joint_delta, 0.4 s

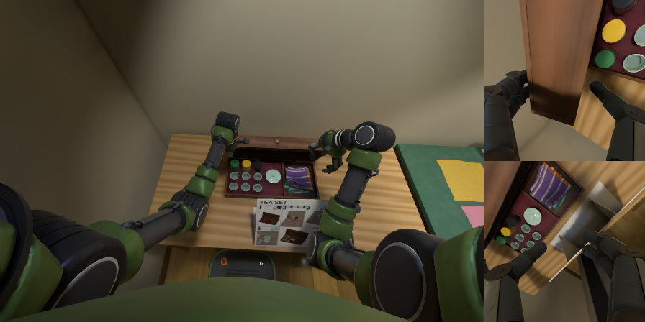R joints 17 6 128 37 -108 139, 467 -271 402, 0 0 -100, -71 -70 0, 49, tips 0 -33 145, 12 33 147, -12 33 147. L joints -16 22 79 2 -107 16, 643 80 247, 55 0 -84, -84 0 -55, 73, tips 0 45 146, 12 -45 147, -12 -45 147. Torso joints 841. Base. Head 3 60. Camera 101 2 1030, 49 3 -87, 5 -100 0

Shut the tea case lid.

R500499502500500500500t500500500i500500500m500500500 L486434592494500513486t500490500i500508500m500508500 B500500500 E500500
